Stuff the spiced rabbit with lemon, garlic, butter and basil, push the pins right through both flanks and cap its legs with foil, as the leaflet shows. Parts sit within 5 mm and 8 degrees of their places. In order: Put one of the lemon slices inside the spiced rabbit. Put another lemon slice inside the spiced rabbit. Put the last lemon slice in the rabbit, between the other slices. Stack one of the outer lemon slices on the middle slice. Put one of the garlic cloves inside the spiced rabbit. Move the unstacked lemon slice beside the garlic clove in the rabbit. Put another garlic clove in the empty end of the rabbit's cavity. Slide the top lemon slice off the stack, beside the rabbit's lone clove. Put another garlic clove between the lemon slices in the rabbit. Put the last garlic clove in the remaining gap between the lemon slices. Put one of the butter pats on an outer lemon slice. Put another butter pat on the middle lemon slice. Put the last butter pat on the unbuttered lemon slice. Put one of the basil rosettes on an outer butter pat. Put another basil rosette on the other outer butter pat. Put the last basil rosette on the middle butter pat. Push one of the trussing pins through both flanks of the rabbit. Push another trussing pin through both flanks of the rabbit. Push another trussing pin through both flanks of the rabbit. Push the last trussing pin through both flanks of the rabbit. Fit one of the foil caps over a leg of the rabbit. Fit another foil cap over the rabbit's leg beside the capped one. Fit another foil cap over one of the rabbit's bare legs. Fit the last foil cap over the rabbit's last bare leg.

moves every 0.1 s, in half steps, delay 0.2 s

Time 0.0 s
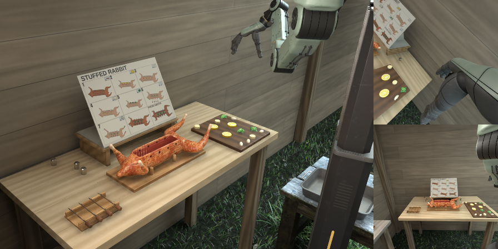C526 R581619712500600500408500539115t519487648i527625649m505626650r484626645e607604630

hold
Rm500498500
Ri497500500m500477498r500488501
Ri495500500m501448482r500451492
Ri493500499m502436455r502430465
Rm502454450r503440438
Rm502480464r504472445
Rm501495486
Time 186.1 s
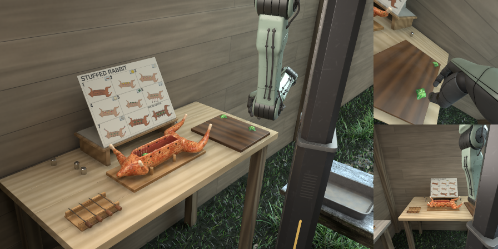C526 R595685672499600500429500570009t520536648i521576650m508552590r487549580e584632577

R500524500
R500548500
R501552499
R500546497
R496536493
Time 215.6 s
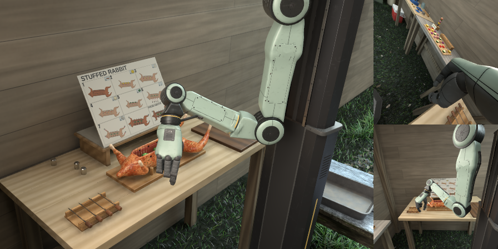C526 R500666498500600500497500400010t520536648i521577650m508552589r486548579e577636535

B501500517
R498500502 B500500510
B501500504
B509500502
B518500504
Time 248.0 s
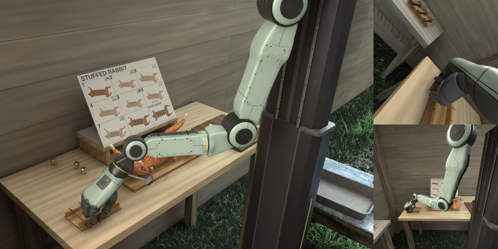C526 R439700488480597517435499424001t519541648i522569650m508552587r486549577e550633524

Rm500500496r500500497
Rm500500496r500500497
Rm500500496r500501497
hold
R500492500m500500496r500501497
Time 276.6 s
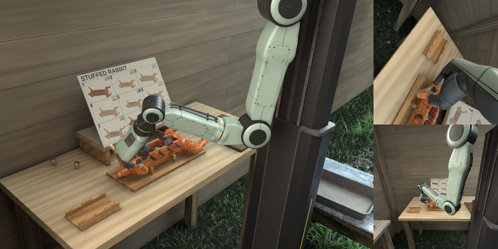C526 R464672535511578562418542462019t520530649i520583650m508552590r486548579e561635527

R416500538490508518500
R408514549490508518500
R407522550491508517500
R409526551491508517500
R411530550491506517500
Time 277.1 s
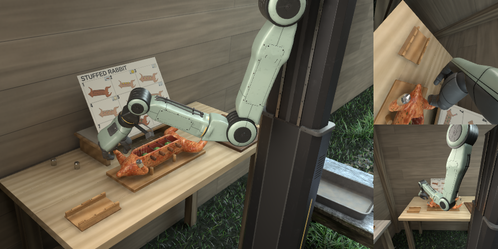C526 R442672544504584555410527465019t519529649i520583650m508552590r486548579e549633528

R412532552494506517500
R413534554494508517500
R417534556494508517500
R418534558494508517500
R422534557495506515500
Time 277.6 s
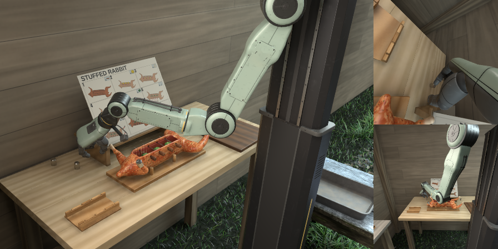C526 R417681558496587549405512471019t519529649i520583650m508552590r486548579e532628533

R429532556495506515500
R443526545496506514500
R461518532497504511500
R482508517
hold
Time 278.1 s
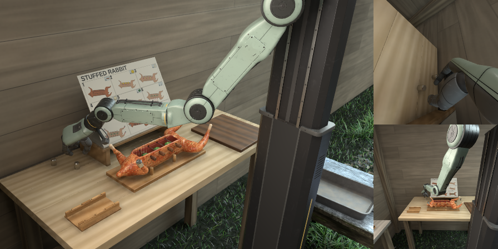C526 R399689571490588546403501477019t519529649i520583650m508552590r486548579e517619540

R502502499
hold
hold
hold
hold
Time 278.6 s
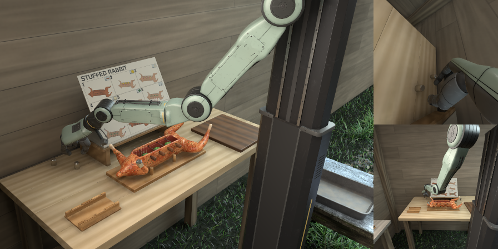C526 R399689572489588546403500477019t519529649i520583650m508552590r486548579e516619540

R500522493
R502544487
R502552487
R500548493
R501536497
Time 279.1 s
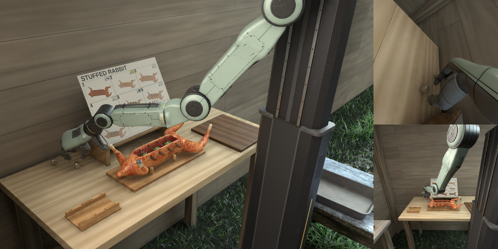C526 R399697570489588546403500477019t519529649i520583650m508552590r486548579e514618540

R502522499
R503512501
hold
R500500500
hold
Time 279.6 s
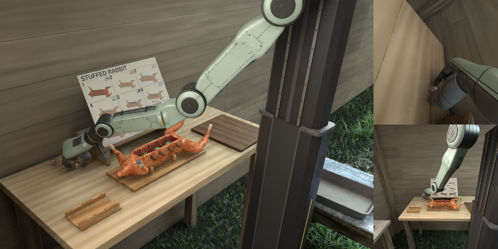C526 R399703569489588546403499477019t519529649i520583650m508552590r486548579e512616540

Rt500502500i500497500
Rt500505500i500494500
hold
Rt500504500i500494500
Rt500504500i501494500
Rt500504500i501494500
Rt500499500i500497499
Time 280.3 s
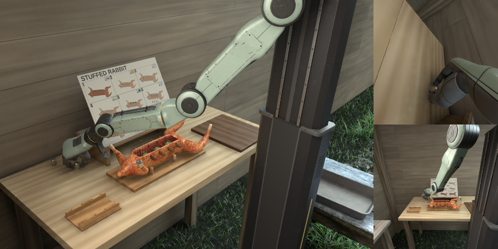C526 R399703569489588546403499477010t519535649i521576651m508552590r486548579e512616540

Rt501503499i501495498m500500498r500500499
Rm500500496r500500497
Rt501506499i501495499r500500496
Rm500500496
Rt500505499m500500497r500501497
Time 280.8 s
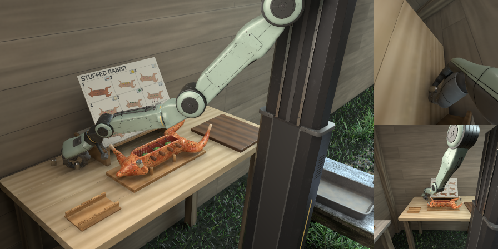C526 R399703569489588546403499477009t520535649i521574650m508553586r486549577e512616540

Rm500500497
R500500500
R500494500
R500484500
R502470499501496495500
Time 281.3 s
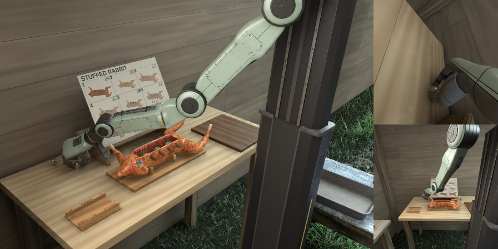C526 R399702569489588546403500477009t519535649i521574650m508553583r486550574e512616540

R507460496504494491500
R518448487507490484500
R530442480509488481500
R543436475510486478500
R555432472513484474500
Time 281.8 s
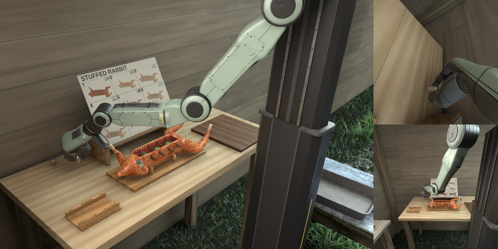C526 R403690567494587549405511470009t519535649i521574650m508553583r486550574e517620538

R565432473514484473500
R570438477516482472500
R573446482516482472500
R575454493515482475500
R562474498513484478500
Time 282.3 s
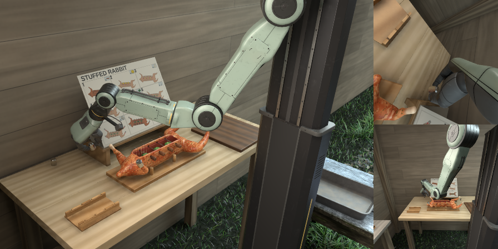C526 R422672561504580561417536458009t519535649i521574650m508553583r486550574e527625534

R540494502510490482500t502504499i500496499r500500499
R521504504507494489500
hold
hold
R500500500501502497500
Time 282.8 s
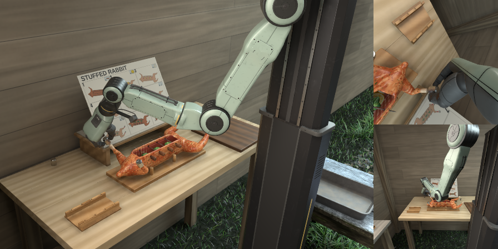C526 R432669562507574567426549453009t521535649i521574650m508553583r486550573e531627533

hold
hold
R501506502
R506514506
R510522508
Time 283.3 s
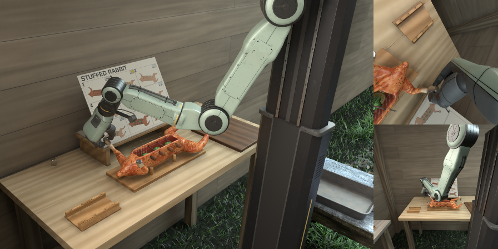C526 R432670562508573567427550454009t521535649i521574650m508553583r486550573e530627533

R510524508
R509524507501498502500
R505520504
R504516502
R504514502t500505499
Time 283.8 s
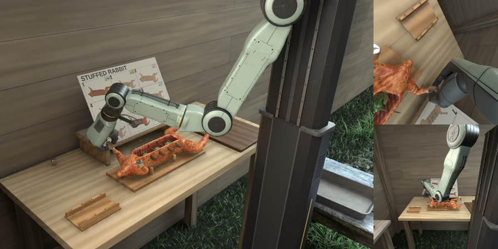C526 R434676564507573568427550454009t521535649i521574650m508553583r486550573e533628533

R503510501t500503500i500499500
Rt500501500i500501500
Rt501500500
R500502500i500502500
Rt501500499
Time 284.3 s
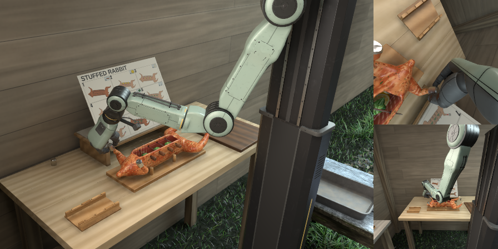C526 R435678564507573568427550454011t520533649i521574650m508553583r486550573e534629533

Rt501499499i500503500
Rt501496500i499506500m500500501r500500501
Rt500495500i499507500m500500503r500499504
Rt499497500i499505500m500499504r500499505
Rt499500500m500499504r500499505
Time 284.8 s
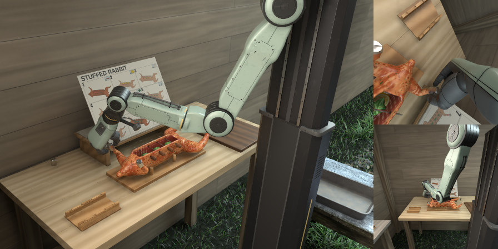C526 R435678564507573568427550454018t521529649i521580650m508553584r486549574e534629533

Rt499502500m500500503
Rt500503500m500500503
Rt500502500m499501502r500500501
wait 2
R495490496
R490476492
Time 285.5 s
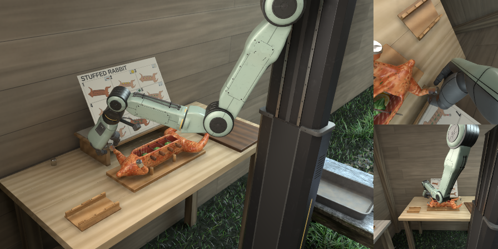C526 R435678564507573568427550454018t520530649i520582650m508552589r486548580e534629533

R487462489498504501500
R484454489496510500500
R496452505494520501500t500499500i500501500
R517456532494530501500
R538460557494536501500
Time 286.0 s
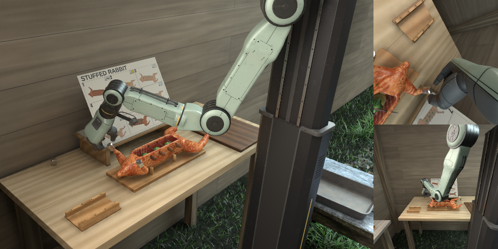C526 R432669562510575566424548457018t520531649i520582650m508552589r486548580e529627533

R554464572494538501500
R566470580497538502500
R569474582498536501500
R569478582497534499500
R570478584497534502500
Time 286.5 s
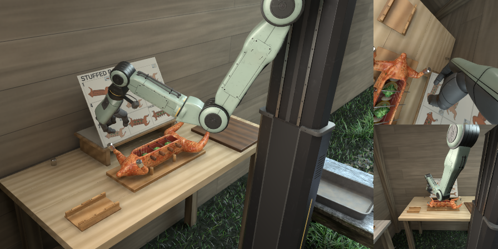C526 R446659579529579555412544482019t520530649i520583650m508553589r486548580e533628539

R573480585497534502500
R575484584495536503500
R575486584496536505500
R576488585497534506500
R574490586495534508500
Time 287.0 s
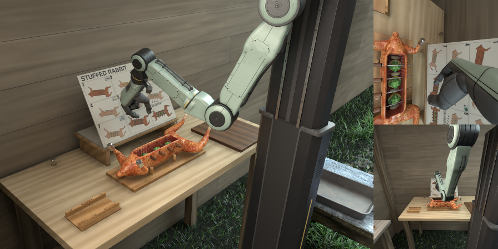C526 R467654601542582538409541510019t520530649i520583650m508553589r486548580e540629546

R573492585494534510500
R572496587495532512500
R572502590495530515500
R568508592495530515500
R564512592496530516500
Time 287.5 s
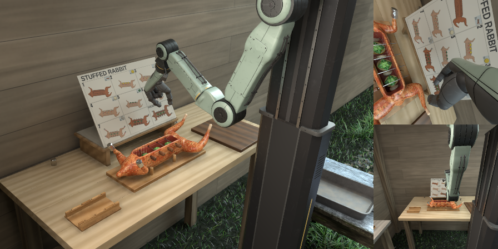C526 R487653625542589520413533536019t520530649i520583650m508553589r486548580e547629555

R556520595496530521500
R547532595497530523500
R533544592498530524500
R518552589501528525500
R505564583503528524500
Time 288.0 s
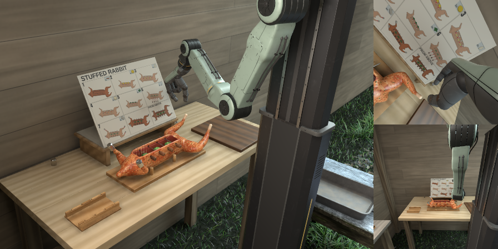C526 R502659650528596504422520559019t520530649i520583650m508553589r486548580e552627565

R495572577503530524500
R486580566504528523500
R477582555505526520500
R474574539505524516500
R476556526506518510500
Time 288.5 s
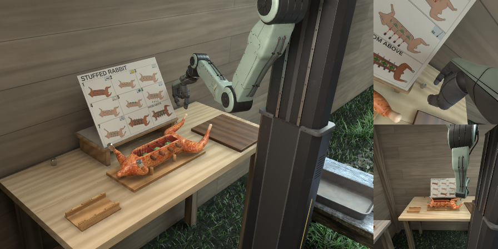C526 R501678672506600498439505579019t520530649i520583650m508553589r486548580e553624573

R484534512506510506500
R492514502
hold
hold
hold
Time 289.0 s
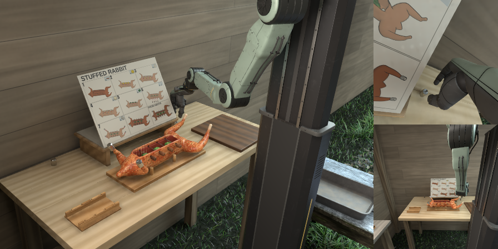C526 R497689677500600500448500585019t520530649i520583650m508553589r486548580e551622575

hold
hold
R497500499
hold
hold
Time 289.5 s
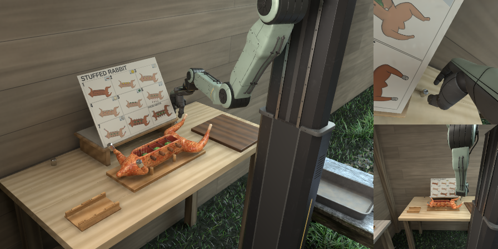C526 R497689677500600501448499585019t520530649i520583650m508553589r486548580e551623575

R500504500
R495522496
R490542494
R490550494
R494546497
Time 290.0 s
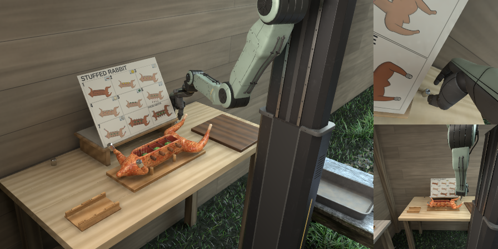C526 R495694676500600500448499585019t520530649i520583650m508553589r486548580e550622575

R498536497
R501524497
R502512499
hold
hold
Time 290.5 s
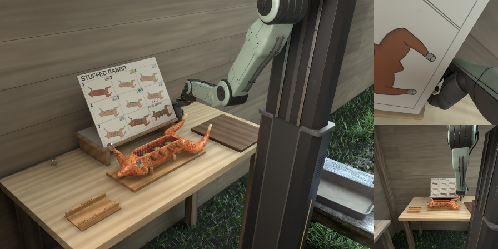C526 R495703676500600501448499585019t520530649i520583650m508553589r486548580e549621577

hold
Rt500503500i500496500
Rt500505500i500494500
Ri500494500
Rt500504500i501494500
Rt500504500i501494500
Ri501494500
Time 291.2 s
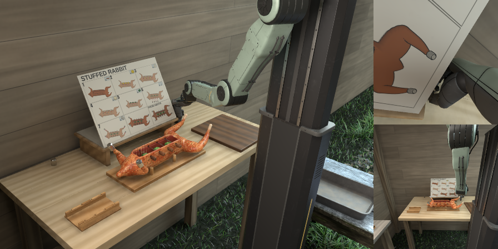C526 R495703676500600501448499585011t520534649i521577650m508553589r486548580e549621577

Rt500501500i500497499
Rt500503499i500496498m500500497r500501497
Rt500506498i500494498m501500496r500500496
Rt500506499
Rm500500496r500500497
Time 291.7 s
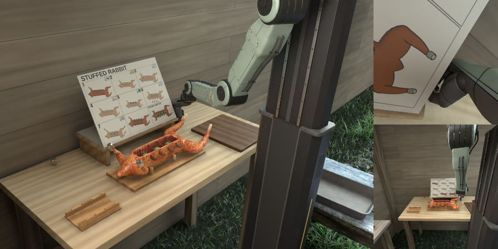C526 R495703676500600501448499585009t520535649i521574650m508553587r486549577e549621577

hold
hold
R500492500
R500482500500502500500
R500472500497508499500
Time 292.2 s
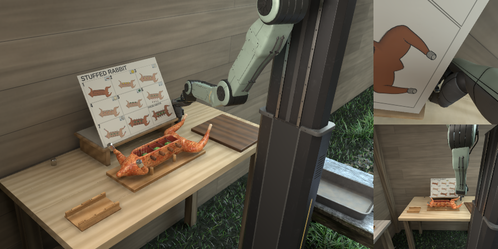C526 R495702676500600501448499585009t520535649i521574650m508553583r486549574e549621577

R501468497494514497500
R504464495491522493500m500500499r500501499
R508462490489530493500
R514460485487534494500
R517462481487536494500
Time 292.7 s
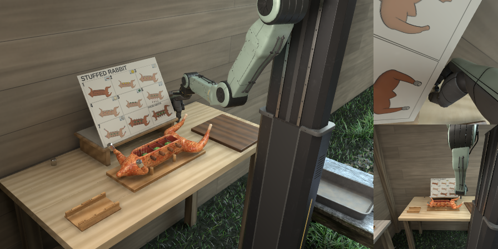C526 R496693674502600494463506593009t520535649i521574650m508553583r486550573e548622575

R518464480485536495500
R519464477485534495500
R518464475485534497500
R518466475485536497500
R516466476485536497500
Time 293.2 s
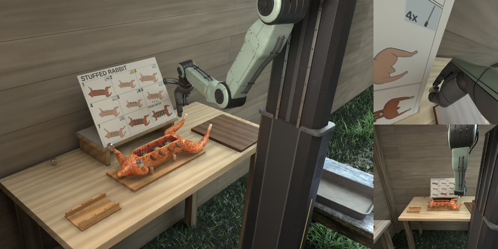C526 R501683668501598481496519598009t520535649i521574650m508553582r486550573e547622573

R515466475483534499500
R517468474484534500500
R517470474485534502500
R516474472483534503500
R518476471483534503500
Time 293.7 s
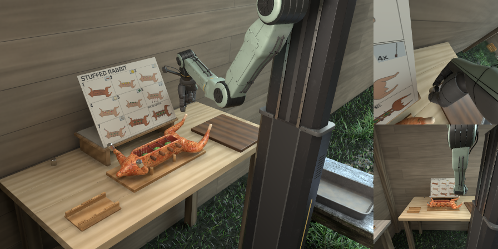C526 R505674660492595469528532590009t520535649i521574650m508553582r486550573e546622574

R519480473484536505500
R519486473485536506500
R520490474483534507500
R518494475485534509500
R514500480486532508500
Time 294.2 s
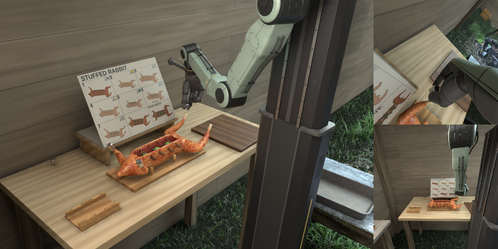C526 R509669652475589462554546571009t520535649i521574650m508553582r486550573e549622575

R509504483488530507500
R505506488491524508500
R500508493494518506500
R500504496497510502500
hold
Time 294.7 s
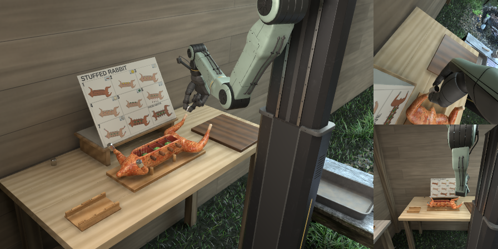C526 R510669648458583463566556550009t520535649i521574650m508553582r486550573e551623574

R500500500
hold
R500502500
R495508496
R490516492
R489522490
R490524492
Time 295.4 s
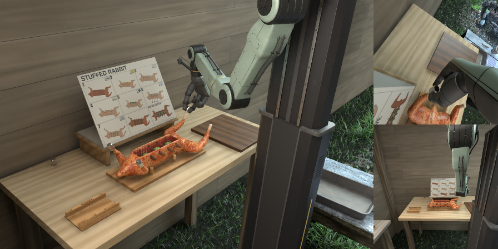C526 R510671647458583463566556549009t520535649i521574650m508553582r486550573e551623573

R491522493
R495518496
R495514496
R495510496t501504499i500497500
Rt500501500i500499500
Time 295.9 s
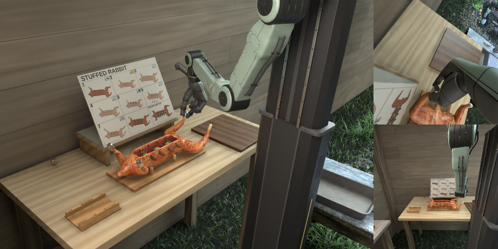C526 R508677645458583462566556549008t519536649i521573650m508553582r486550573e551624571

R500502500t500499500i500501500
R500502500
Rt500499500i500502500
Rt500499500
Rt500497500i499504500
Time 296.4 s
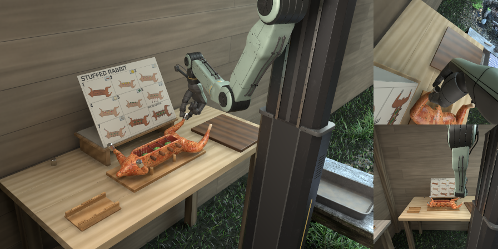C526 R507678645458583463566556549009t519535649i521573650m508553582r486550573e551624571

Rt500494500i499507500m500500502r500499502
Rt501496500m500499504r500499504
Rm500499504r500499505
Rm500499504
Rt500501500m500500503r500500502
